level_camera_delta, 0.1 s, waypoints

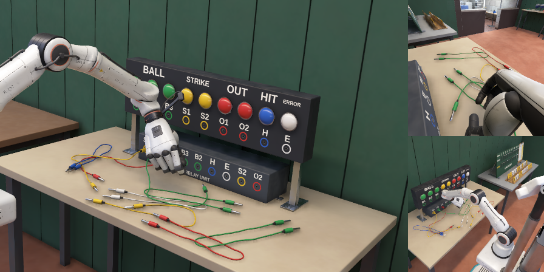R -18 687 1758, 49 86 15, 5 14 -99, 13, tips 24 42 155, 24 91 157, 9 62 105, -14 57 94, -30 55 85. Base. Camera 755, 2 30 95, 100 -7 0

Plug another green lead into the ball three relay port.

R609526388492527499501t500500500i500499500m500500500r500500499l500500500 B500500500
